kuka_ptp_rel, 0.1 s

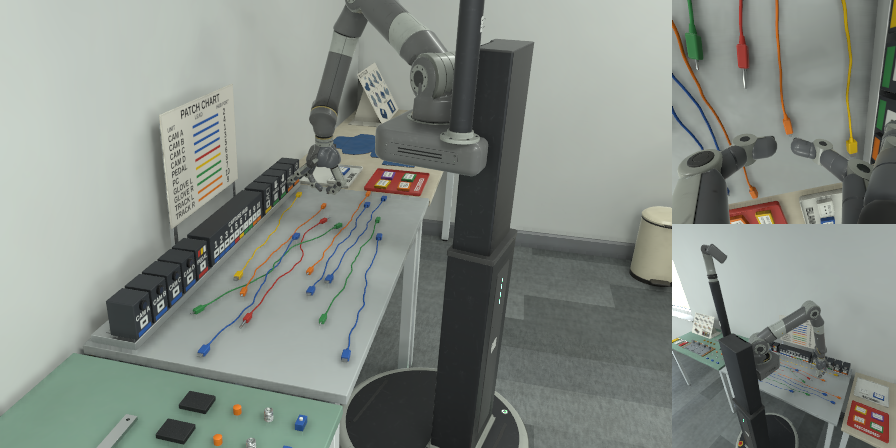R joints 31 57 9 108 -57 17 22, 523 -218 69, 5 -11 -99, 100 -3 6, 16, tips 0 -21 158, 30 125 157, 0 19 160, -30 125 157. Torso joints 948. Base. Camera -506 1521 820, 45 -80 -40, -87 -50 1

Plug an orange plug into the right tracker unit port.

GRIP(16.0)
